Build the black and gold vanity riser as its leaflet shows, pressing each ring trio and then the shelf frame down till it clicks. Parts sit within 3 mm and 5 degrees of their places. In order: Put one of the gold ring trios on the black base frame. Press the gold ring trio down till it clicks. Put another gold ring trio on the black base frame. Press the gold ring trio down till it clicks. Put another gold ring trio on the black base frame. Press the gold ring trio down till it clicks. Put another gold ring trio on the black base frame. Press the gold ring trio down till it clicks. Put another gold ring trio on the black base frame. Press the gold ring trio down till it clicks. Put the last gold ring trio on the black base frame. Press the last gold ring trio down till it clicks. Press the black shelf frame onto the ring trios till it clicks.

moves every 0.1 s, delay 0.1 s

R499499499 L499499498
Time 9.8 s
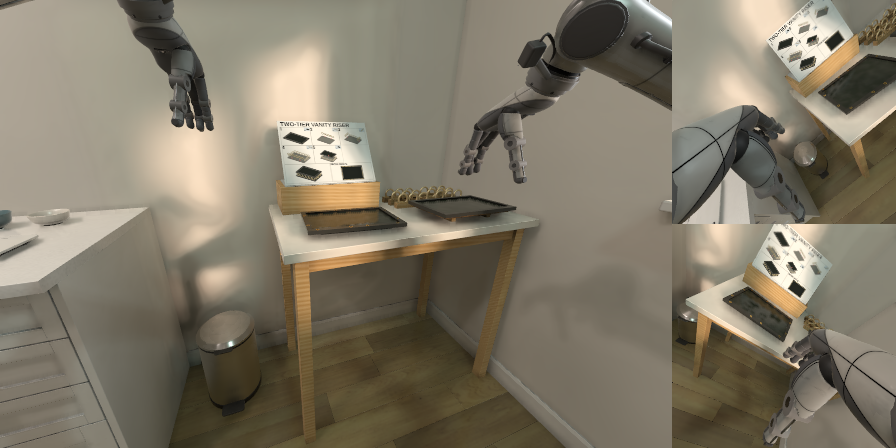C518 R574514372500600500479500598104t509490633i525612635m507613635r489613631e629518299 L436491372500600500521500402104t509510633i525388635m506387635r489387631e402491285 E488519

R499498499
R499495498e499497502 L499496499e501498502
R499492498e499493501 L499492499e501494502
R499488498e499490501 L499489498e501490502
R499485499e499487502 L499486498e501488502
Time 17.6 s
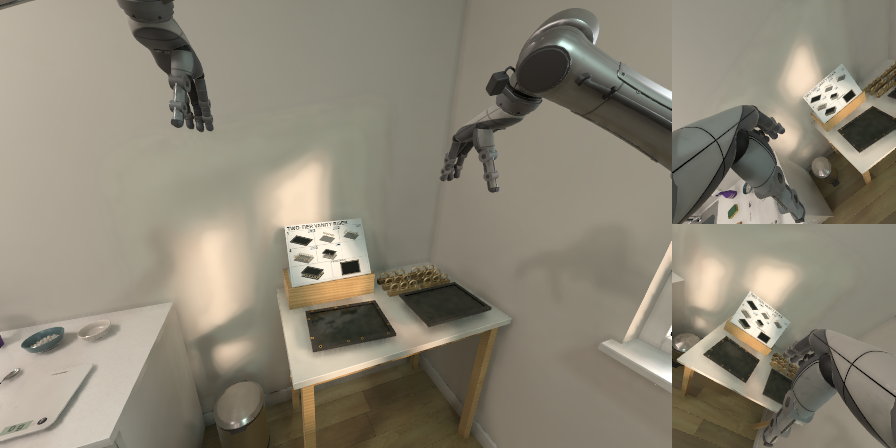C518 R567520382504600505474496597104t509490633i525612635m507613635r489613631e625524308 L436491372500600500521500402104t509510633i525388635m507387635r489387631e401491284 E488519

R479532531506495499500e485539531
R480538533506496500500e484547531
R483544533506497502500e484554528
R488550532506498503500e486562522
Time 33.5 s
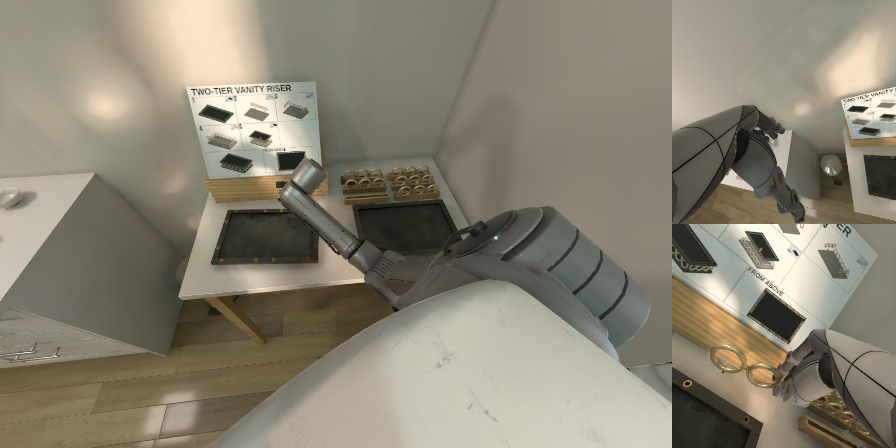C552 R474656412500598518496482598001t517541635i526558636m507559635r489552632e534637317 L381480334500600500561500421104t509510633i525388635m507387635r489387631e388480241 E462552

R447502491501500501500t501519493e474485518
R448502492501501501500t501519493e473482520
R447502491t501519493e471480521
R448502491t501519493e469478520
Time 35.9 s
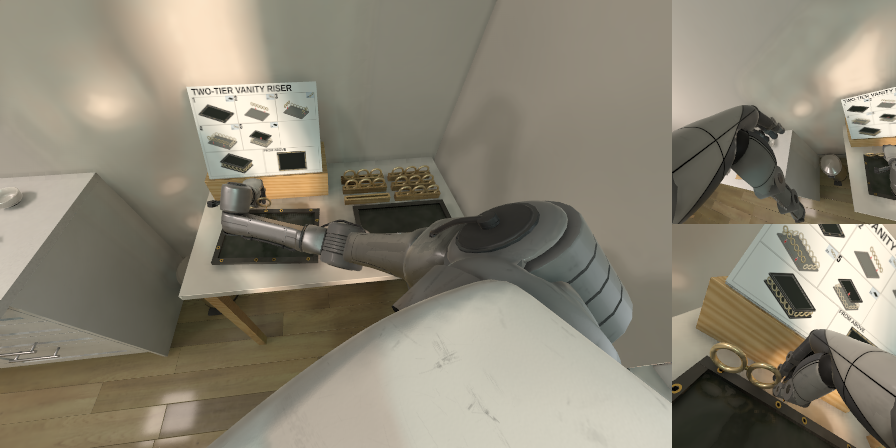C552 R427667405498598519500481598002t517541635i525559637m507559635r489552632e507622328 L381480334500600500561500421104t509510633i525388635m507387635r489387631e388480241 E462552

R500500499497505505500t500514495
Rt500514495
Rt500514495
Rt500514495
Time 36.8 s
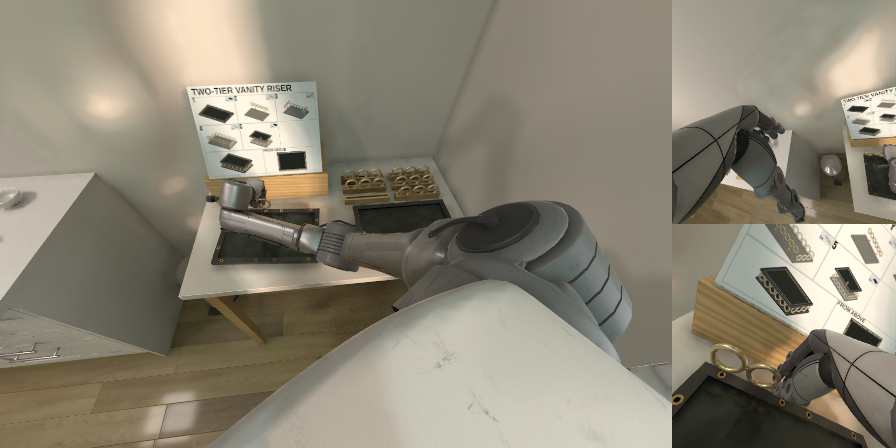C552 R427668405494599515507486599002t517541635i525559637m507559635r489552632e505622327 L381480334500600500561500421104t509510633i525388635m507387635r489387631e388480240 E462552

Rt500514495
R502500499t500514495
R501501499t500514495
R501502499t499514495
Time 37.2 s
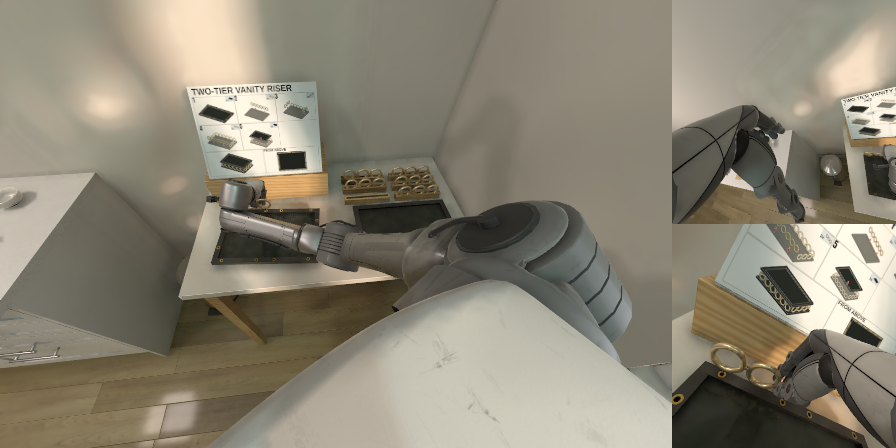C552 R427668405494599515507486599002t517541635i525559637m507559635r489552632e505622327 L381480334500600500561500421104t509510633i525388635m506387635r489387631e388480240 E462552

R501502499t499513496
R501502499t499513496
Rt499514496
Rt499514495i498489496
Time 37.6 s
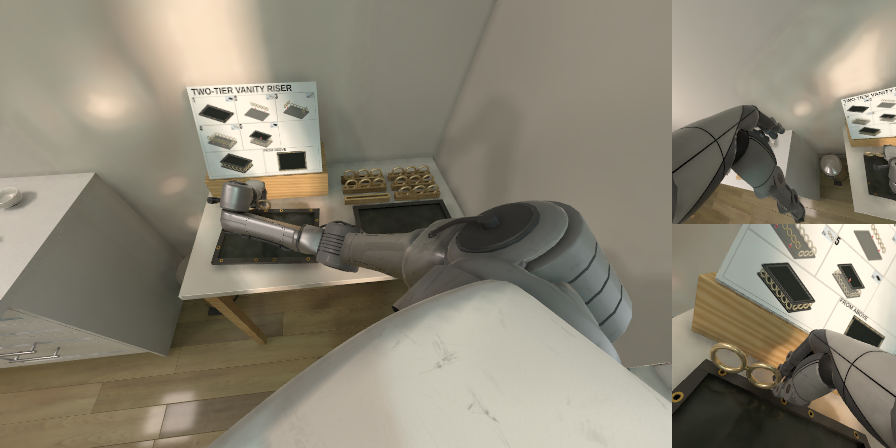C552 R427670405494599515507486599002t517541635i525558637m507559635r489552632e505622327 L381480334500600500561500421104t509510633i525388635m507387635r489387631e388480240 E462552

Rt499514495
Rt499514495
Rt500517494i497487495m499496498
R501501499t501523491i496484493m499494497
R501503499t500517494i497488496m500496498
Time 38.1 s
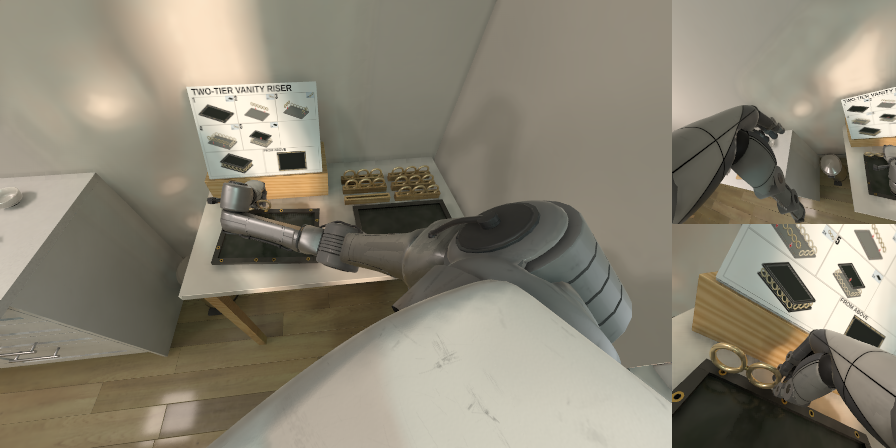C552 R427670405494599515507486599001t517541635i526558637m506559635r489552632e505622327 L381480334500600500561500421104t509510633i525388635m507387635r489387631e388480241 E462552

Rt500505499i500497499m501499500
R501500499t500499500i501500500m501501500
Rt500499500i500501500m500501500r500501500
Rt500499500m500501500r500502500
Rt500499500i500501500m500502500
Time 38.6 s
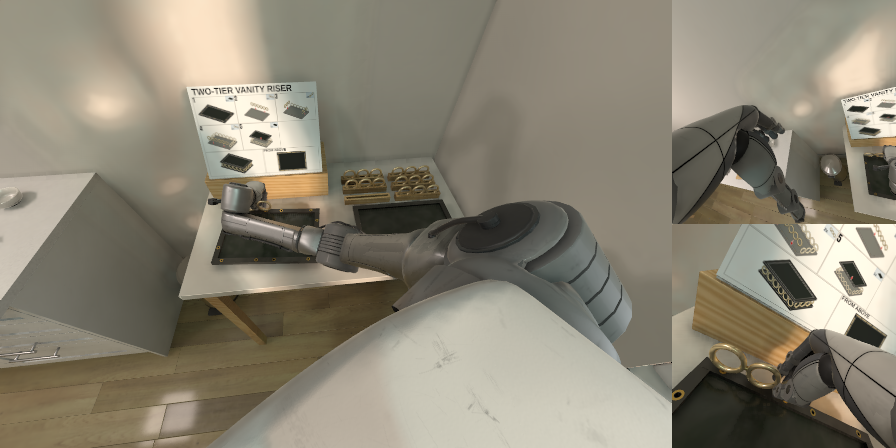C552 R427671405494599515507486599005t517539635i526560637m507560635r489553632e505622327 L381480334500600500561500421104t509510633i525388635m507387635r489387631e388480241 E462552

Rt500497499i500503499m500504500r500504500
Rt499494499i500509499m500507500r500509500
Ri499508499
Rt500497500i499504500m500503500r500509500
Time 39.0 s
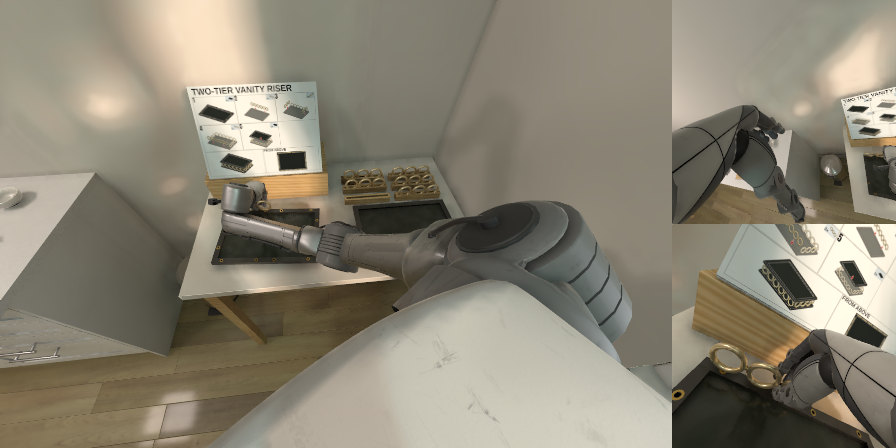C552 R427671405494599515507486599012t516536634i526563636m507564635r489558632e505622327 L381480334500600500561500421104t509510633i525388635m506387635r489387631e388480241 E462552

Rr500506500
Rt500501500i500499500
hold
hold
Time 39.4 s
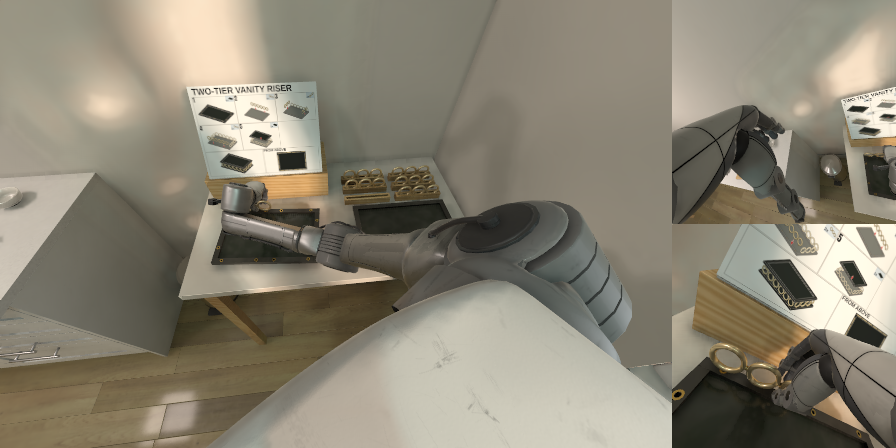C552 R427671405494599515507486599017t516534634i525567636m507567635r489567632e505622327 L381480334500600500561500421104t509510633i525388635m507387635r489387631e388480241 E462552

R500497499
R493490499
R486482498
R483479498
R486481498
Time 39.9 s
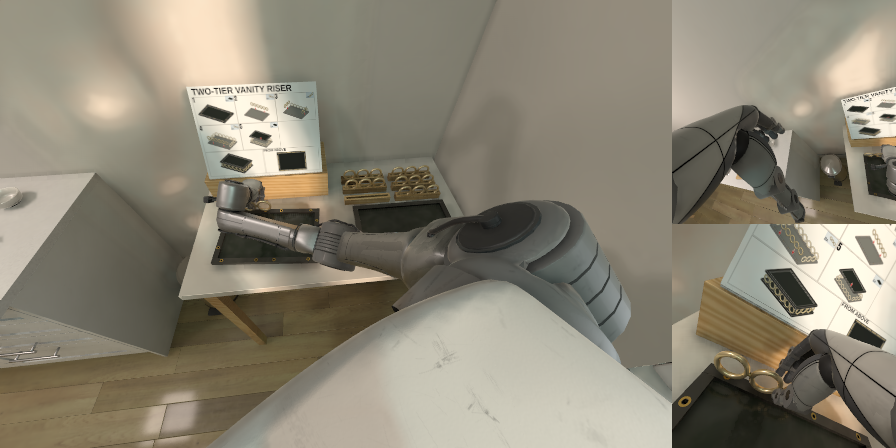C552 R423667404494599515507486599017t516534634i525567636m507567635r489567632e502620327 L381480334500600500561500421104t509510633i525388635m507387635r489387631e388480240 E462552

R493489498
hold
R501499499
Rt500502500i500497500m500498500r500497500
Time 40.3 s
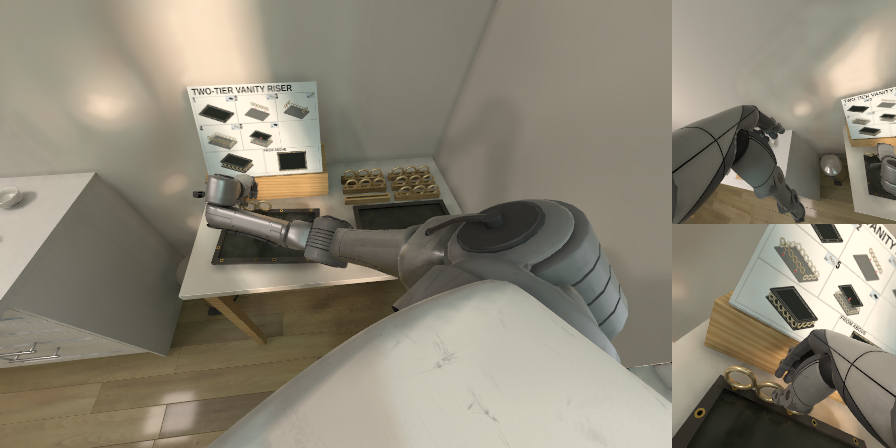C552 R420663404494599515507486599017t516534634i525567636m507567635r489567632e499618328 L381480334500600500561500421104t509510633i525388635m506387635r489387631e388480241 E462552

Rt501505500i500494500m500495500r500494500
Ri500494499r500494500
Rt501504500i500493499m500495500r500494500
Rt501504500i500494500m500495500r500494500
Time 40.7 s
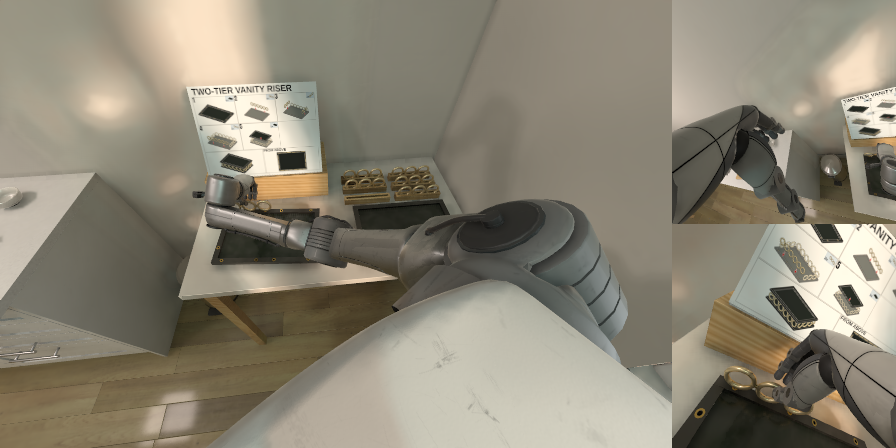C552 R419663404494599515507486599008t516538634i525562636m507563635r489562632e499617328 L381480334500600500561500421104t509510633i525388635m507387635r489387631e388480240 E462552

Rt501504500m500495500r500495500
Rt501504500i500496500m500495500
Rt501504500m500496500
Rt500501499m500499499r500498499
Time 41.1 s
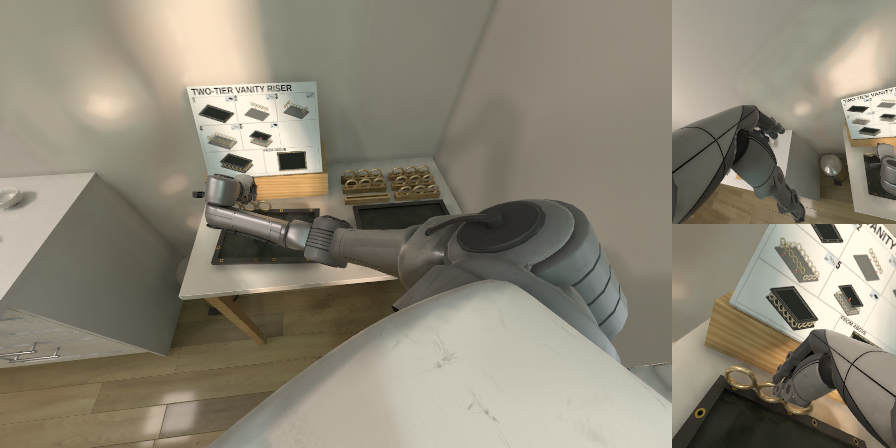C552 R419663404494599515507486599000t517542634i525556636m507558636r489556632e499617328 L381480334500600500561500421104t509510633i525388635m507387635r489387631e388480241 E462552

R501500499t501506497i499496498m499498498r500496499
R501501499t501508497i499495498m499496498r500496500
R501501499t501508498
R502503499t500507499
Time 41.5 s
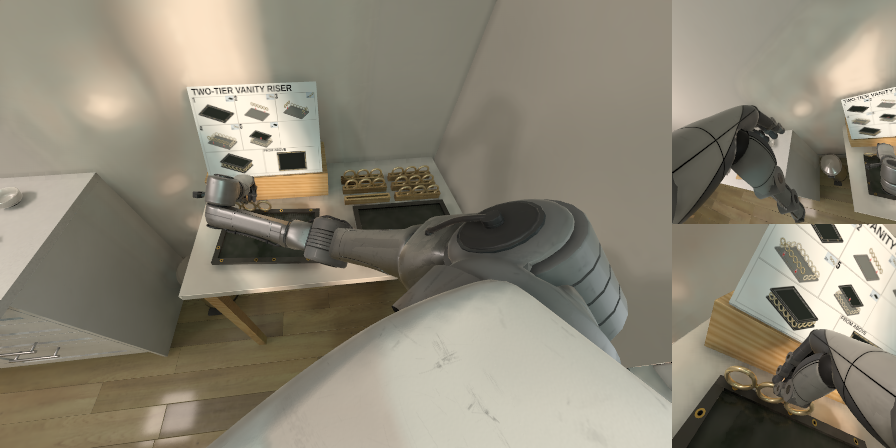C552 R419663404494599515507486599000t517544634i525554635m506557635r489552631e499617328 L381480334500600500561500421104t509510633i525388635m506387635r489387631e388480241 E462552

R502505498
R502508498t500507498
R502510498t500506498
R502510498t500506498
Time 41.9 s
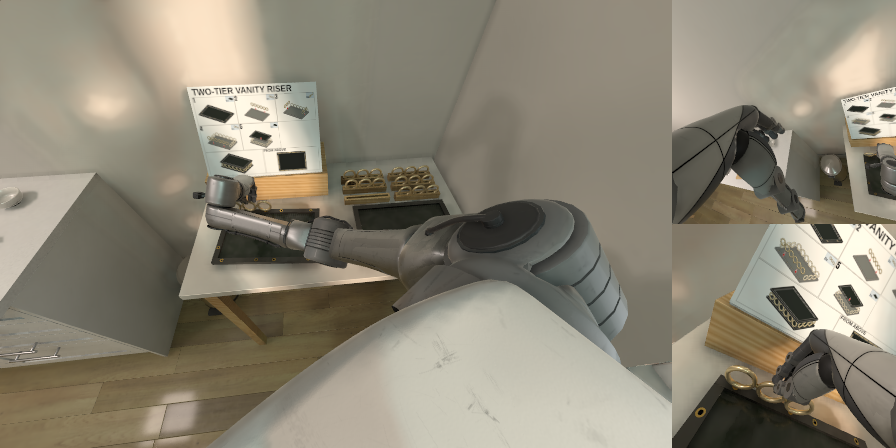C552 R419663404494599515507485599000t518545634i525554635m506558636r489551632e498618328 L381480334500600500561500421104t509510633i525388635m507387635r489387631e388480241 E462552

R502510499t500505498
hold
hold
R502508499
R502500499
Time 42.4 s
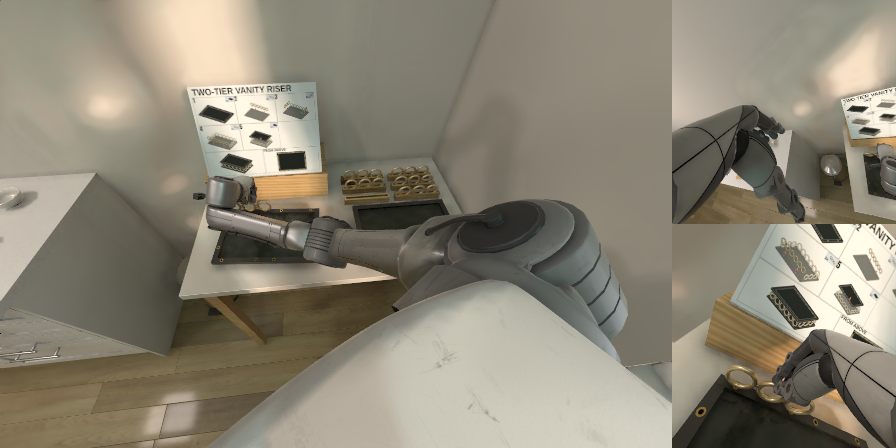C552 R419664405494599516507485599000t518545634i525555635m506558636r489551632e498617328 L381480334500600500561500421104t509510633i525388635m507387635r489387631e388480242 E462552

R504490499t500504499i499496499m500496499
R510477500t500501500i500499500m500499500
R520468501t500499500i500501500m500502500r500501500e517503510
R536477503500499500500t499495500i501509501m500506500r500508500e532507514
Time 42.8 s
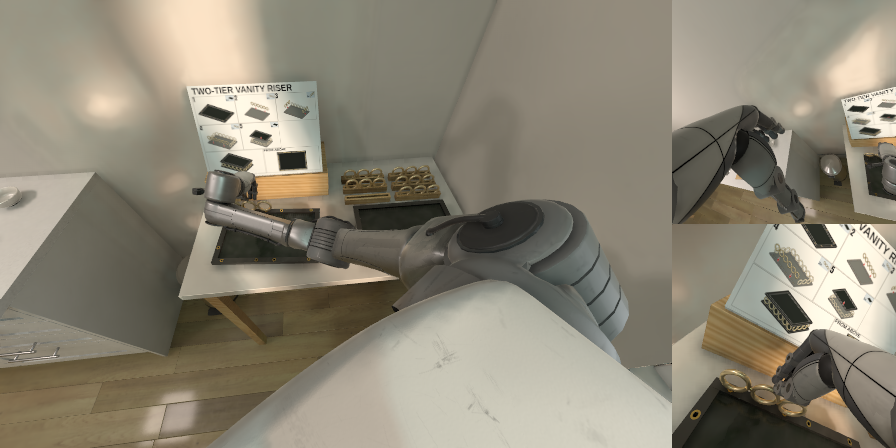C552 R422658404494599515507486599000t517544634i526555636m506556636r489551632e501618327 L381480334500600500561499421104t509510633i525388635m507387635r489387631e389480240 E462552

R550491506500499499500t499492500i500508499m500508500r500513500e543512512
R556499508500499499500t498489500i499511499m500510500e546514507
R557501509499498499500t498490500i499510499m500509500r500512500
R556500510t499494500
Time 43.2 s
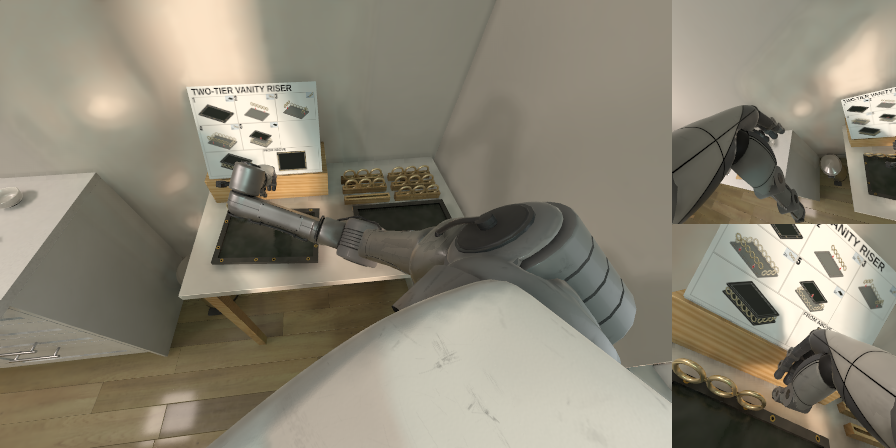C552 R441654407494599515506485599015t516534634i525565635m506566635r489564631e517624332 L381480334500600500561500421104t509510633i525388635m507387635r489387631e388480241 E462552

R556500509500499499500r500506500
R555500507500499499500
R555500507500498499500e546504501
R555500507e546501501
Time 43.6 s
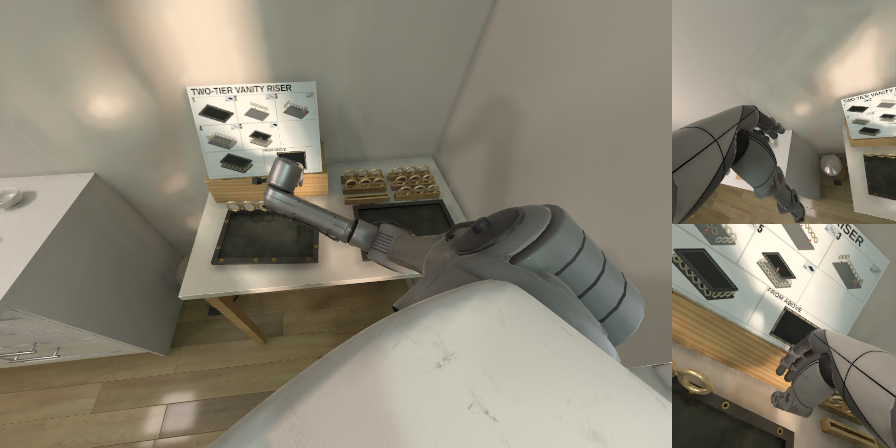C552 R464654410495599515503486599024t515530634i525571635m506570635r489571631e537629331 L381480334500600500561500421104t509510633i525388635m507387635r489387631e388480240 E462552

R556500508500499499500
R555501508500499499500
R555500507500499499500
R554500507500499499500
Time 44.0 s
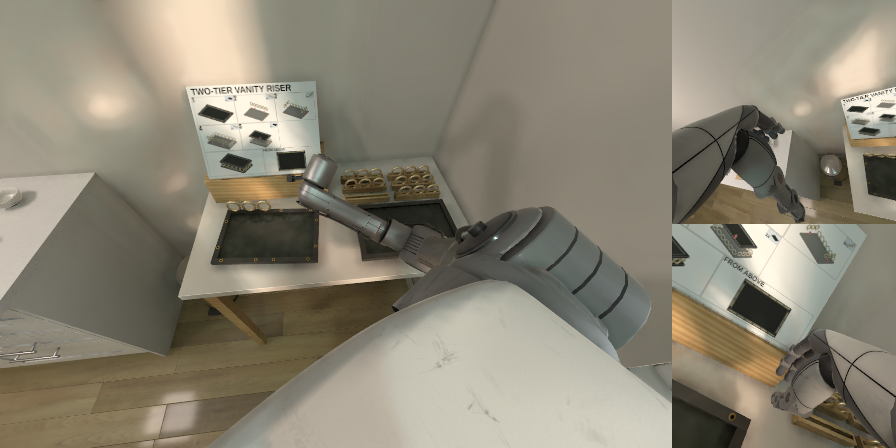C552 R487655414496599515501485599024t515530634i525571635m506570635r489571632e556629330 L381480334500600500561500421104t509510633i525388635m507387635r489387631e388480241 E462552

R555500507500498499500e543491495
R555500507e543488495
R555500507500499499500
R555500507500499499500
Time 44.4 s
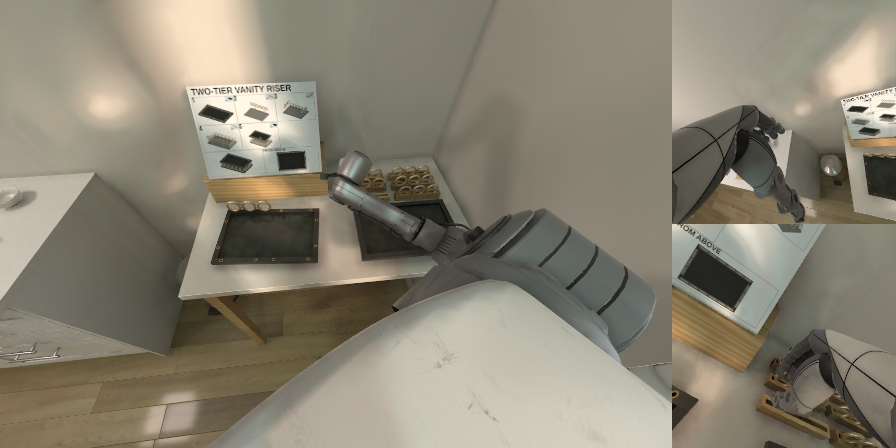C552 R510655418496599515498485599024t515530634i525571635m506570635r489571632e575626327 L381480334500600500561500421104t509510633i525388635m507387635r489387631e388480241 E462552

R554499507500499499500
R554499507500498499500
R554499507
R555499507e533481491
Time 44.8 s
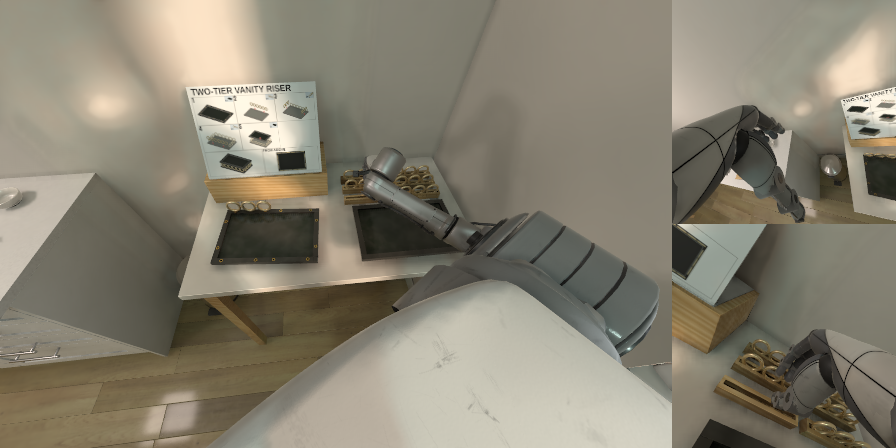C552 R533656422497599514496486599024t515530634i525571635m506570635r489571632e591620322 L381480334500600500561500421104t509510633i525388635m506387635r489387631e387480241 E462552

R555499506500499499500
R555500506500498499500
R554500507
R553500507501499499500
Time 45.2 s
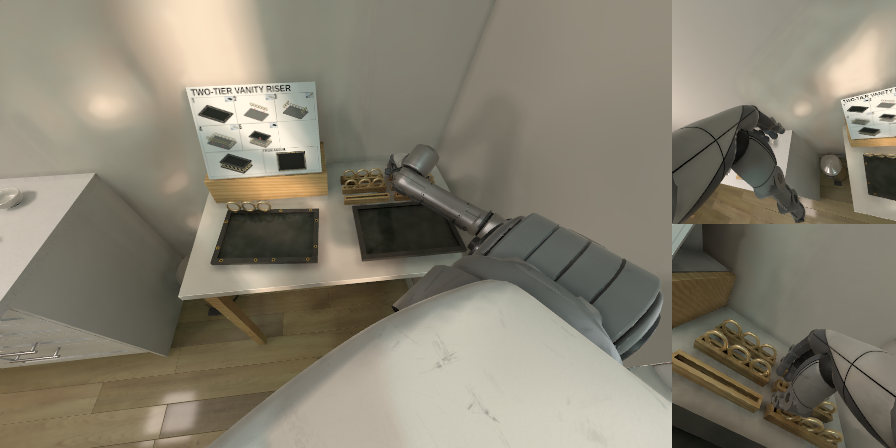C552 R556656425498599514493486599024t515530634i525571635m506570635r489571632e605612318 L381480334500600500561500421104t509510633i525388635m506387635r489387631e387480241 E462552

R554499507501499499500
R555499507500499499500
R553500506500499499500
R545506505
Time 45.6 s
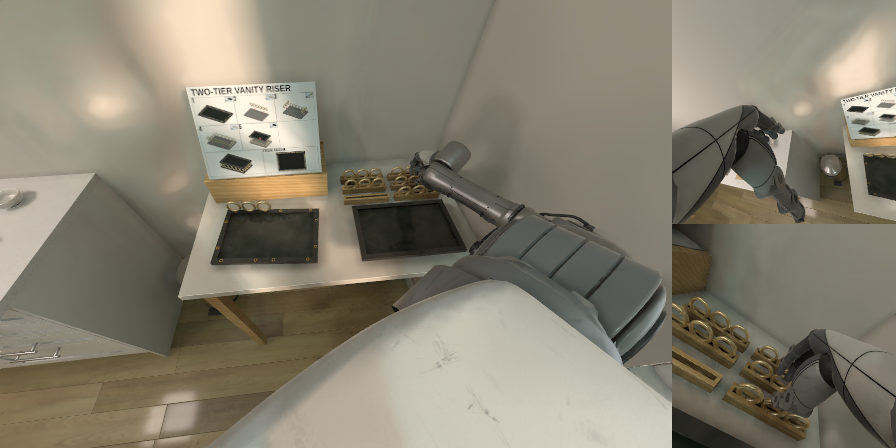C552 R579657429498599514491486599024t515530634i525571635m506570635r489571632e615603315 L381480334500600500561500421104t509510633i525388635m507387635r489387631e387480241 E462552

R535512504501499500500
R521516502
R508516499
R501510498
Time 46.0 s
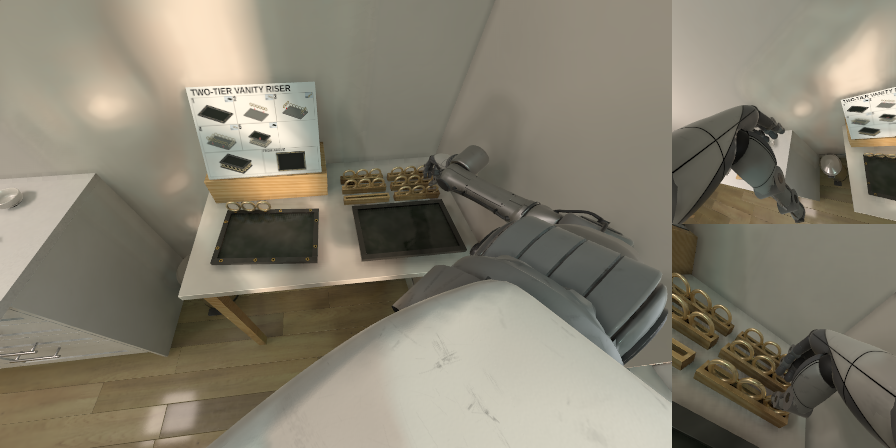C552 R591662431498599514490486598024t515530634i525571635m506570635r489571632e618599314 L381480334500600500561500421104t509510633i525388635m507387635r489387631e387480241 E462552

R500503498500500499500
hold
hold
hold
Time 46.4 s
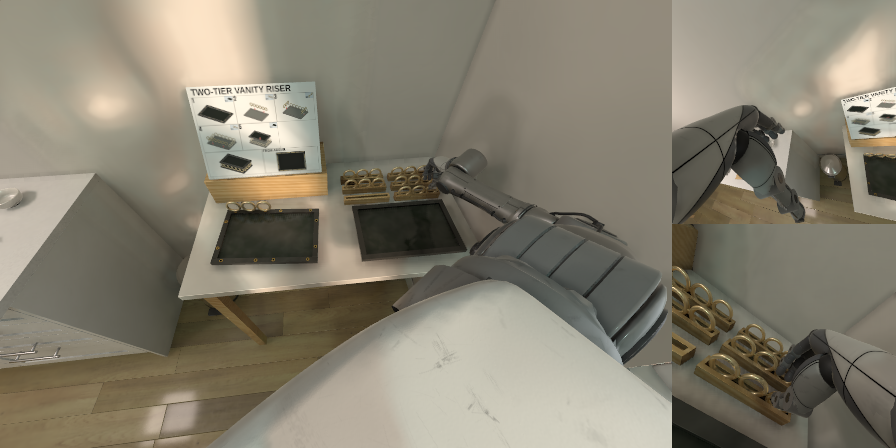C552 R591664430499599514490486598024t515530634i525571635m506570635r489571632e617601314 L380480334500600500561500421104t509510633i525388635m507387635r489387631e387480241 E462552

hold
R498498499
R498498498
hold
hold
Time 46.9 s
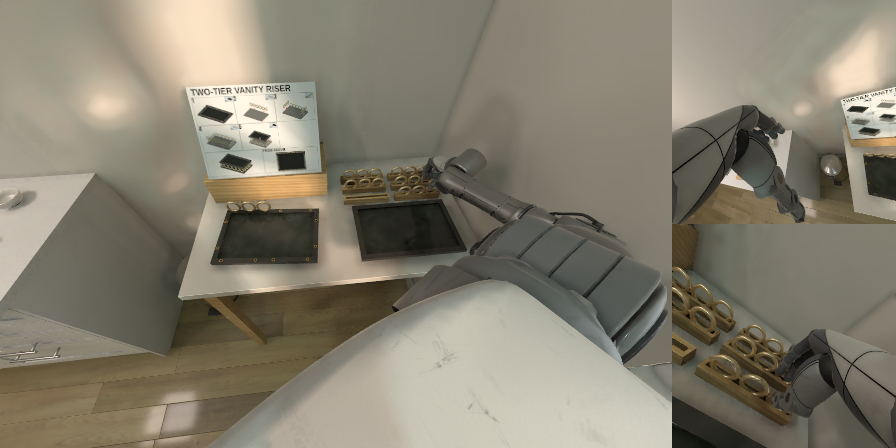C552 R591664430499599514490486599024t515530634i525571635m506570635r489571632e617601314 L381480334500600500561500421104t509510633i525388635m507387635r489387631e387480241 E462552

hold
R500506499
R500514500
R500519500
R500518499t500502500m500498500r500498500
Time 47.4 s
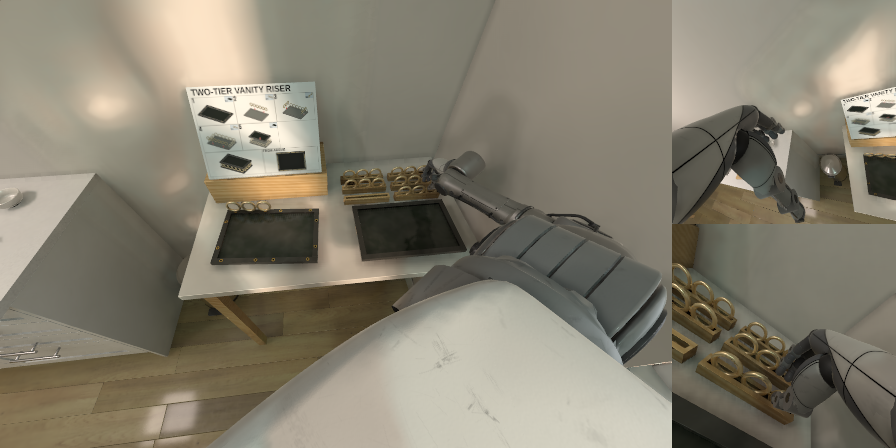C552 R591667431499599514490486599024t515530634i525571635m506570635r489571632e615603315 L381480334500600500561500421104t509510633i525388635m506387635r489387631e387480241 E462552

R500514499t501503500i500497500m500497500r500497500
R500510498t500505499i500499500m500499499
R500505498t500501500i500501500m500499500
Rt500500501i500498500
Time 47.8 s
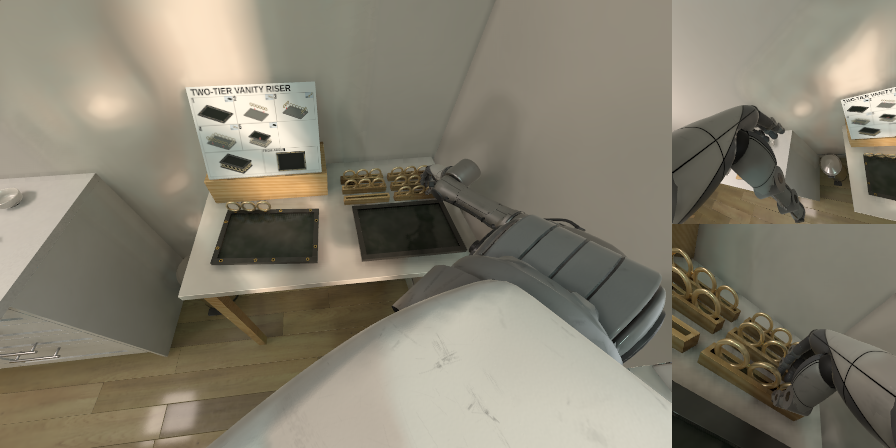C552 R591674431499599514490486599020t516532634i525570635m506568635r489569632e612606315 L381480334500600500561500421104t509510633i525388635m506387635r489387631e387480241 E462552

Rt500504499m500498500
Rt500500501i500501500m500499500r500498500
Rt500503500i500499500m500496500r500495500
Rt500503500i500496500m500496500r500495500
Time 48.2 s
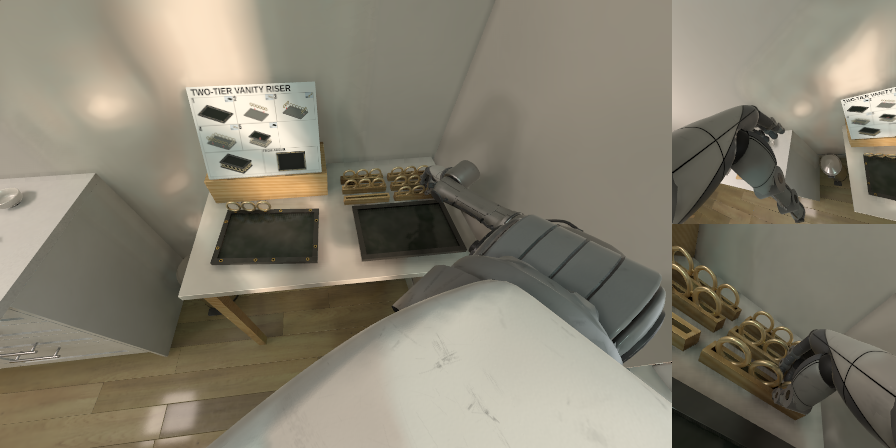C552 R591675431499599514490486598016t516535634i525568635m506567635r489568631e612607315 L381480334500600500561500421104t509510633i525388635m507387635r489387631e387480241 E462552

Rt501505500i500496500m500495500r500494500
Rt501504500i500496500m500495500r500494500
Rt501504500i500496500m500495500r500494500
Rt501504500i500496500m500495500r500495500
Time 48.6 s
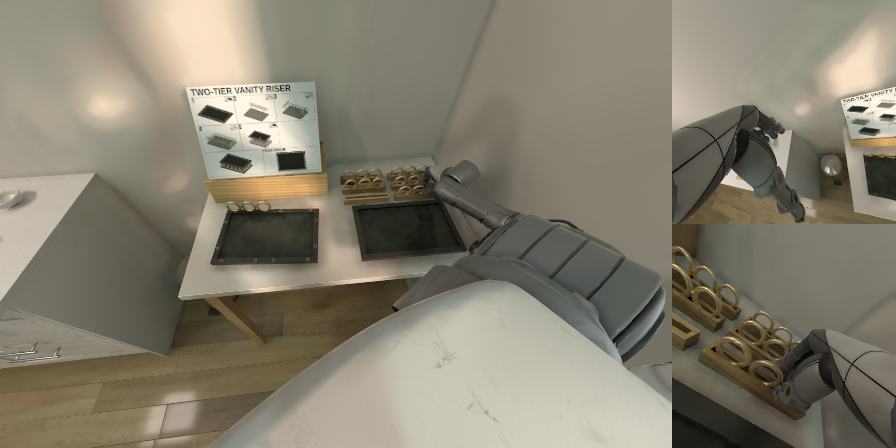C552 R591675431499599514490486599008t517539634i525565635m506561635r489561632e612607315 L381480334500600500561500421104t509510633i525388635m507387635r489387631e387480241 E462552

Rt500499500i500496500m500500499
Ri500496500m500501499
Ri500495500
Rt501506499i499499500m500499500r500499500
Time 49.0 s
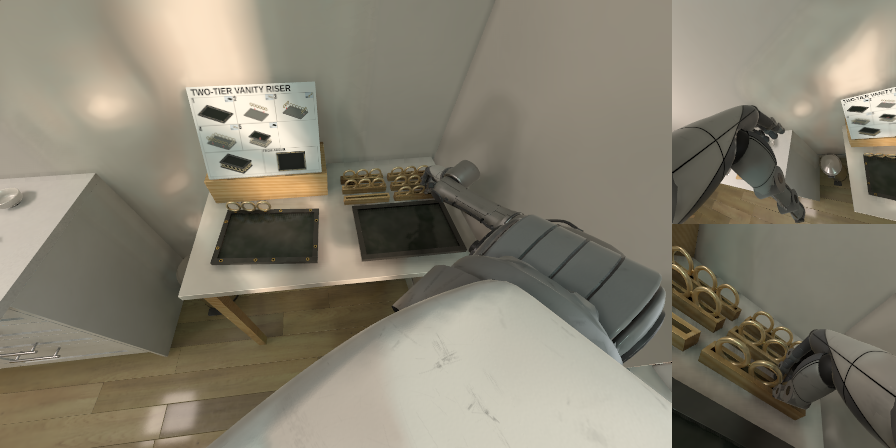C552 R591675431499599514490486599006t517539635i525560635m506560635r489556632e612607315 L381480334500600500561500421104t509510633i525388635m507387635r489387631e387480241 E462552

Rt501512496i499497498m500497499
Rt501511497
Rt501509497i499495498m500497499
Rt501510497i499493497m500496498
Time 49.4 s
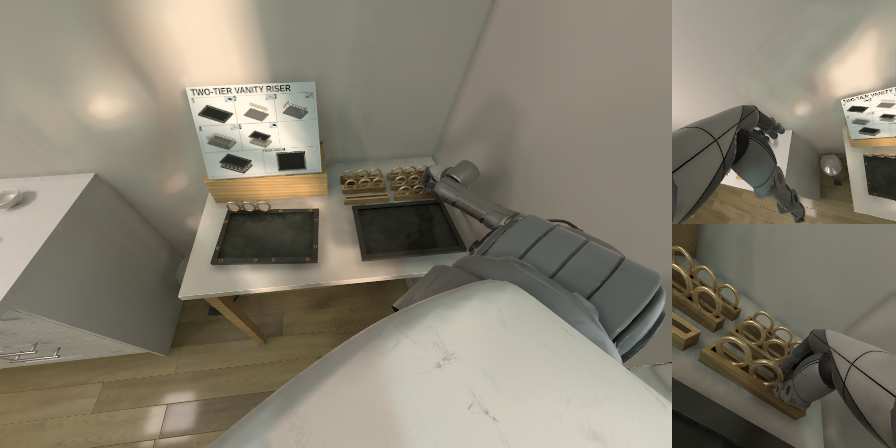C552 R591675431499599514490486599003t517542634i525561635m506560635r489555632e612607315 L381480334500600500561500421104t509510633i525388635m506387635r489387631e387480241 E462552

Rt501512496i498492497m500495498
Rt501512496
R499497499t501512496
R499490499t501512496
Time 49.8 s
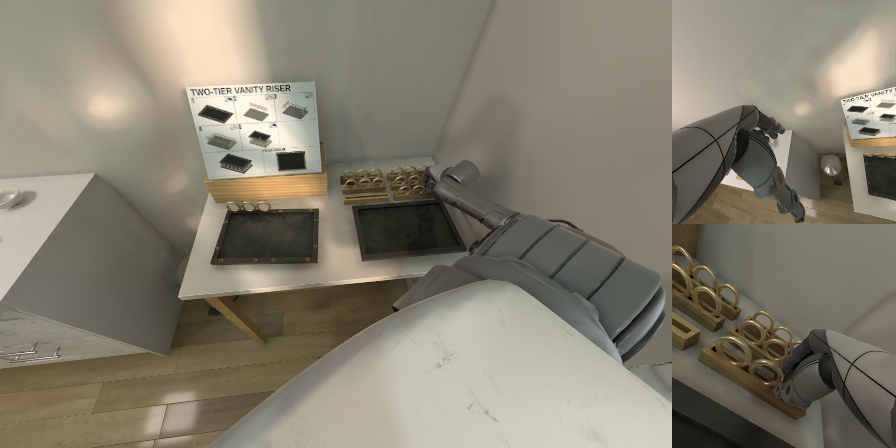C552 R591675431499599514490486599002t517542634i524560635m507560635r489555632e612607315 L381480334500600500561500421104t509510633i525388635m507387635r489387631e387480241 E462552

R500482498t501512496
R500474498t500512496e511484502
R499468498t500512496
R495459498t500511496
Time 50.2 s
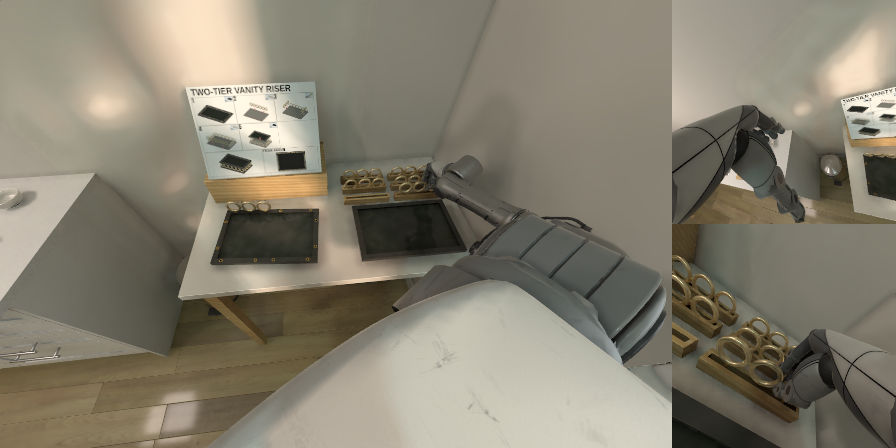C552 R591669431499599514490486599002t517542634i524560635m507560635r489555632e615603314 L381480334500600500561500421104t509510633i525388635m507387635r489387631e387480241 E462552

R487455496t500511496
R470468492t500513495i499492497
R455485489500501500500t501515495i499491497m500495498
R446497487t501517494i499490496m500494497
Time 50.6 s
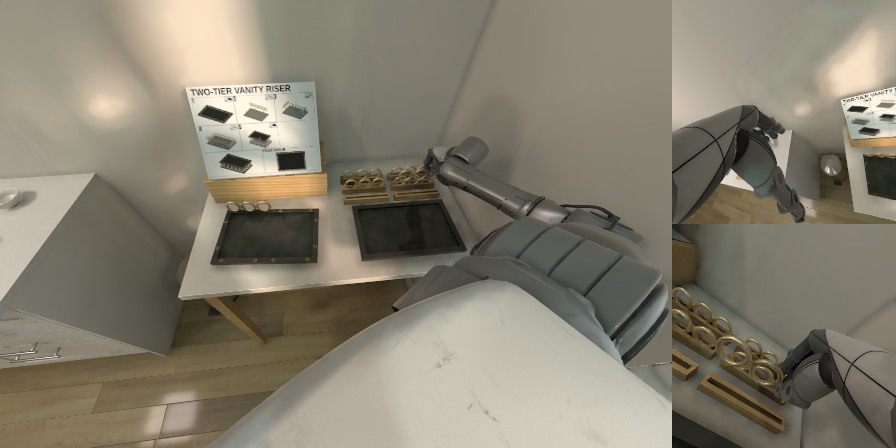C552 R585653430499599514490486598002t517542634i524560635m507560635r489555632e619597315 L381480334500600500561500421104t509510633i525388635m507387635r489387631e387480241 E462552

R444500488t500516494
R444502488501501501500t500516494
R445503488t500516494
R445502487500501500500t500516494e473522510
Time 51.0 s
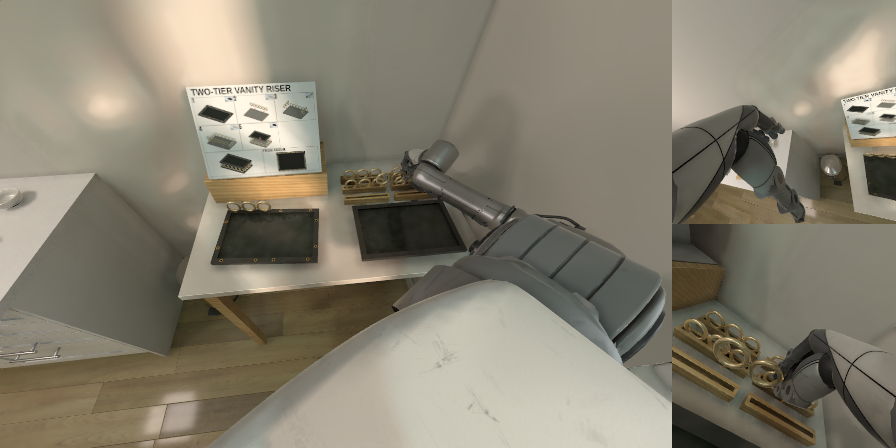C552 R563653425499599515492485599002t517542634i525560635m507560635r489555632e611607316 L381480334500600500561500421104t509510633i525388635m507387635r489387631e387480241 E462552

R445502487500501500500t500516494e471520512
R445502487t500516494
R445502488t500516494
R445502488500501500500t500516494
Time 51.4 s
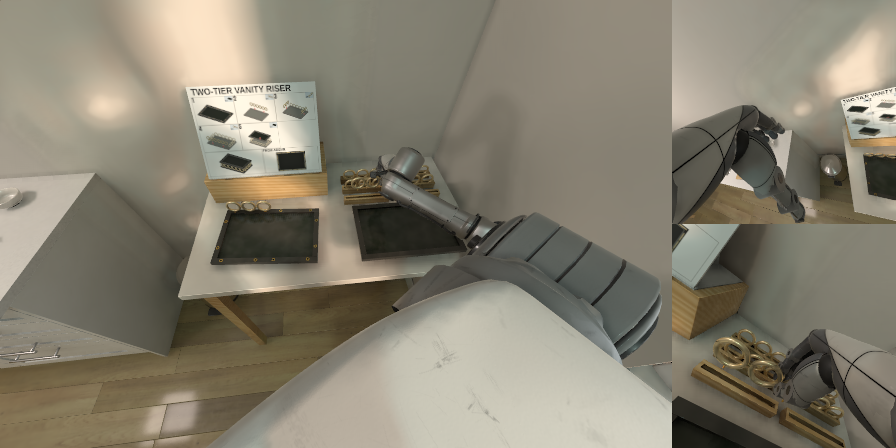C552 R540655420499599516493484599002t517542634i525560635m507560635r489555632e599616319 L381480334500600500561500421104t509510633i525388635m507387635r489387631e387480241 E462552

R445502487t500516494
R445502487t500516494m499493497
R445502487501501500500t500516494e459514510
R445502487t500516494e458512510
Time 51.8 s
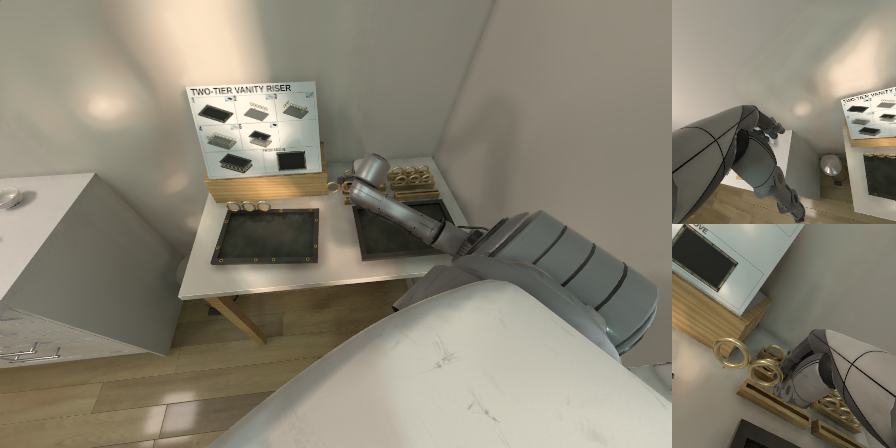C552 R517656415499599516495484599001t517542634i525560635m507559635r489555632e584625323 L381480334500600500561500421104t509510633i525388635m507387635r489387631e387480241 E462552

R445502487t500516494e456512509
R445502487500501501500t500516494e454511507
R445502487t500516494e453508506
R446503488501501500500t500516494e454505505
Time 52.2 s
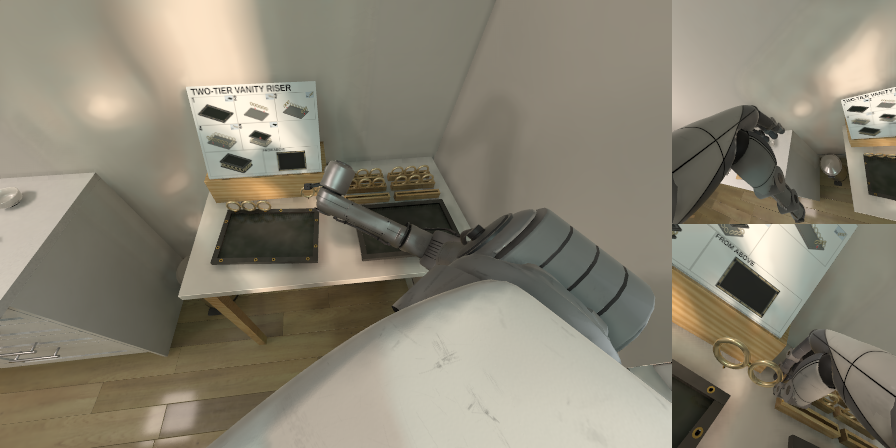C552 R494657411499599516496484599001t517542634i525560635m506559635r489555632e566629326 L381480334500600500561500421104t509510633i525388635m506387635r489387631e388480241 E462552

R449504488t500516494
R461510490t500516494
R474516493t500516495
R487518496t500516495
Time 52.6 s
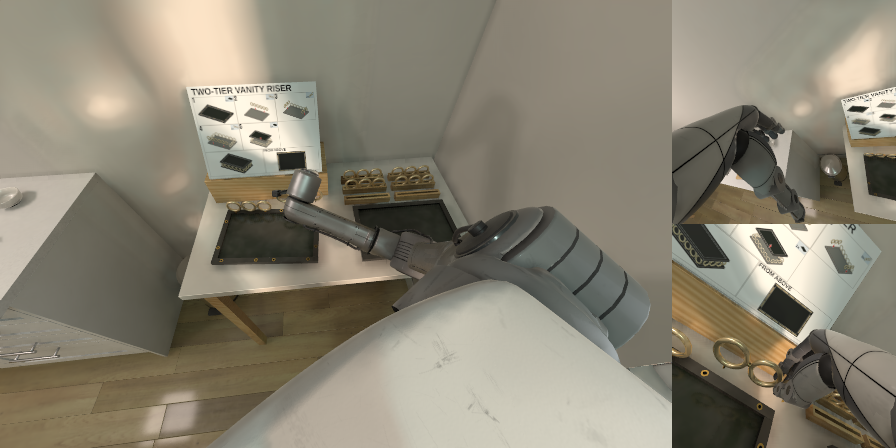C552 R474660406500599517497483598001t517542634i525560635m506559635r489555632e549632327 L381480334500600500561500421104t509510633i525388635m507387635r489387631e388480241 E462552

R496517498t500513495i498493497m500494497
R500511499t499511496m500495498
Rt499510497i499494498
Rt499511497
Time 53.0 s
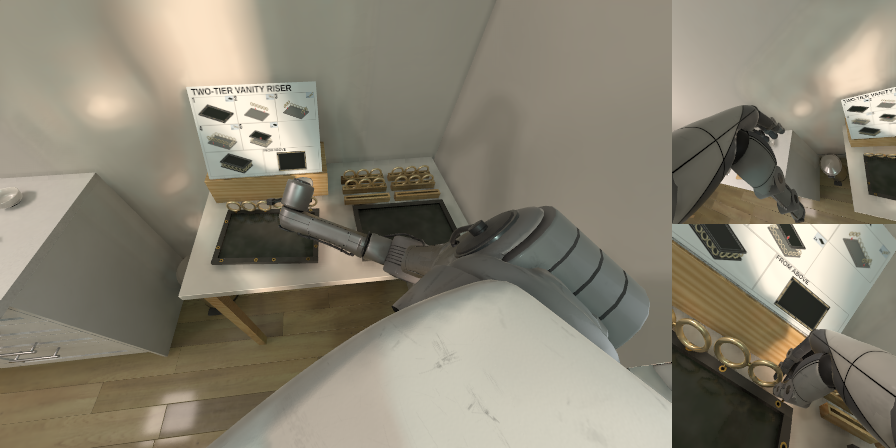C552 R470667406500599517497483598002t517542634i525560635m507559635r489555632e546633325 L381480334500600500561500421104t509510633i525388635m506387635r489387631e388480241 E462552

Rt499511496
Rt499511496
Rt499511496
Rt499511496
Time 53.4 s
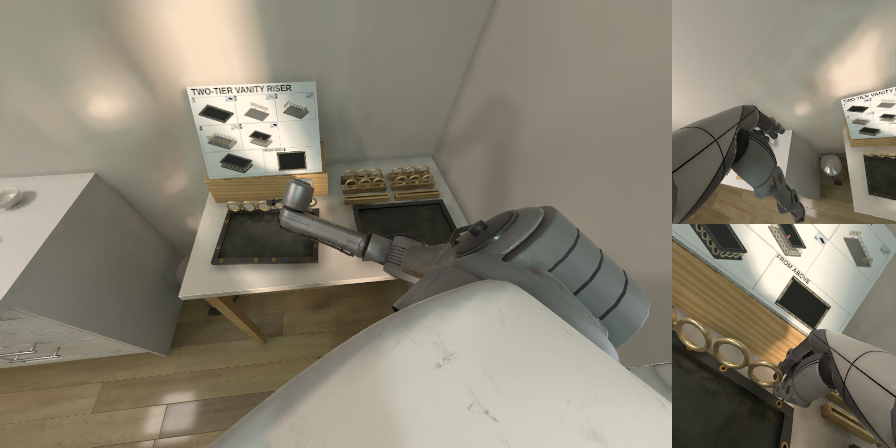C552 R470667406500598517497483598002t517542634i525560635m507559635r489555632e546633325 L381480334500600500561500421104t509510633i525388635m507387635r489387631e388480241 E462552

R502499499t499511496
Rt499511496
Rt499511496
Rt499510497
